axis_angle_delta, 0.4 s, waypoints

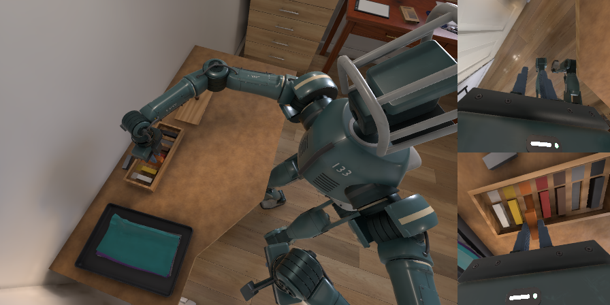R 597 -257 78, -1 0 -100, -61 -79 1, 17. L 360 223 181, 0 0 -100, -18 -98 0, 24. Base. Camera 491 174 808, -20 -44 -88, -94 33 5

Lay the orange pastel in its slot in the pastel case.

right position: 2.0 -1.1 -3.0; rotation: 0.01 0.06 -1.00 0.6; gripper: 1.5
left position: 0.0 0.0 0.0
base: 0.0 0.0 0.0
